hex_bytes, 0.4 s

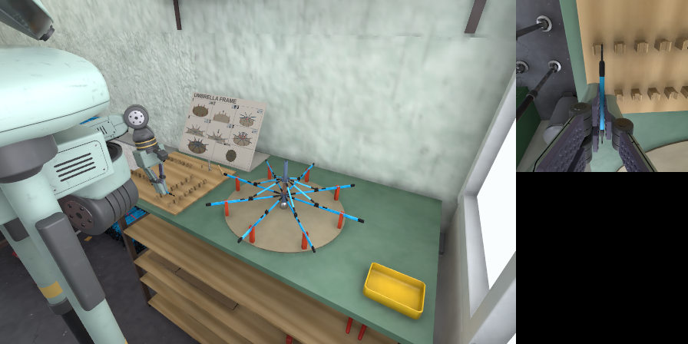R -328 487 747, 16 98 -10, 59 -1 81, 3. Base. Camera 562, 0 50 87, 100 1 0

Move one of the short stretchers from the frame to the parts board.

8807D787E7EC7D1799FEF800800800
